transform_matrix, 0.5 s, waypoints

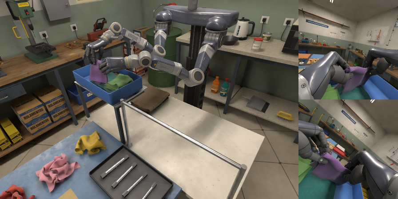R 710 -179 445, 44 3 -90, 89 5 45, 6, tips 16 28 125, 26 48 125, 3 51 126, -13 49 122, -28 88 110. L 705 -95 444, 28 -83 -48, -90 -5 -43, 6, tips 14 -33 125, 16 -54 126, 4 -53 127, -13 -49 123, -28 -49 109. Base. Camera 1131 719 845, -55 -60 -58, -71 70 -5
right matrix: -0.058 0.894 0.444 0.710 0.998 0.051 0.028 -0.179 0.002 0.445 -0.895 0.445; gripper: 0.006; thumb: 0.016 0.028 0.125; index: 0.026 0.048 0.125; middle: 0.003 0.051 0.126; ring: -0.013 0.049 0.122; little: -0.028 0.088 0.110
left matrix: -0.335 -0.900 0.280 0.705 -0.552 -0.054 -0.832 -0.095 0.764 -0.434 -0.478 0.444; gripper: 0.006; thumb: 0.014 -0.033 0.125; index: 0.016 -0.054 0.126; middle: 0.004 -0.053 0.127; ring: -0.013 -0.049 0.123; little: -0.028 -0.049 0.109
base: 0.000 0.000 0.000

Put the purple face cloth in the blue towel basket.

right matrix: -0.058 0.891 0.451 0.696 0.998 0.052 0.027 -0.180 0.001 0.452 -0.892 0.439; gripper: 0.000; thumb: 0.018 0.059 0.113; index: 0.020 0.036 0.120; middle: 0.005 0.043 0.122; ring: -0.012 0.048 0.122; little: -0.028 0.089 0.110
left matrix: -0.338 -0.894 0.293 0.692 -0.564 -0.056 -0.824 -0.096 0.753 -0.444 -0.486 0.438; gripper: 0.000; thumb: 0.018 -0.063 0.113; index: 0.020 -0.035 0.119; middle: 0.005 -0.041 0.121; ring: -0.013 -0.047 0.122
